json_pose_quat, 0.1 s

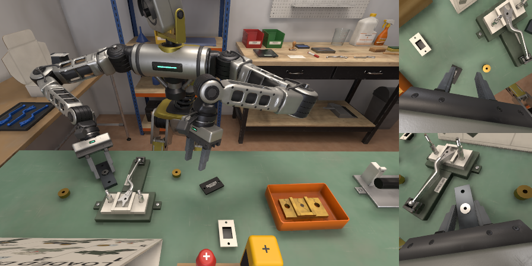R 432 -137 878, 47 50 -73, 72 -69 0, 39. L 421 172 982, 21 -11 -97, -57 -82 -3, 46. Base. Camera 811 259 1384, -78 -15 -60, -19 98 0
{"right": {"position": [0.432, -0.137, 0.878], "rotation": [0.146, -0.855, -0.365, -0.339], "gripper": 0.039}, "left": {"position": [0.421, 0.172, 0.982], "rotation": [0.022, 0.946, -0.301, 0.116], "gripper": 0.046}, "base": [0.000, 0.000, 0.000]}

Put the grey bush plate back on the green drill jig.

{"right": {"position": [0.432, -0.137, 0.879], "rotation": [0.144, -0.855, -0.366, -0.339], "gripper": 0.029}}
